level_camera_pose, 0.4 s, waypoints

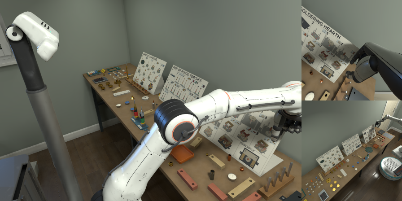R 507 592 723, -8 99 10, 77 0 64, 18, tips 21 39 176, 21 95 178, 9 61 105, -14 57 94, -31 55 85. Base. Camera 827, -3 48 88, 100 7 0
R627648431492599510577500564018t500500500i500500500m500500500r500500500l500500500 B500500500

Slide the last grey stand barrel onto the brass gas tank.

R649653415495599511587499549017i500499500r500500499
